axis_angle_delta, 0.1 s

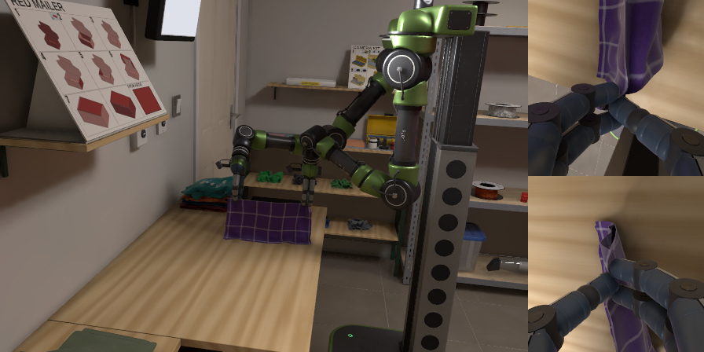R 615 122 135, 0 28 -96, 9 -96 -28, 0, tips 0 -7 145, 12 4 146, -12 3 146. L 362 95 135, 0 28 -96, 12 -95 -27, 0, tips 0 3 145, 12 -6 147, -12 -1 145. Base. Camera 245 1743 678, 16 -95 -27, -98 -18 4

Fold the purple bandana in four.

right position: -0.4 0.0 2.2; rotation: -0.95 -0.10 -0.29 6.8; thumb: 0.0 2.1 -1.2; index: 0.0 -1.6 -0.8; middle: 0.0 -1.6 -0.8
left position: -0.5 0.8 2.0; rotation: -0.97 -0.11 -0.22 6.7; thumb: 0.0 -2.0 -1.2; index: 0.0 1.9 -0.9; middle: 0.0 1.3 -0.7
base: 0.0 0.0 0.0
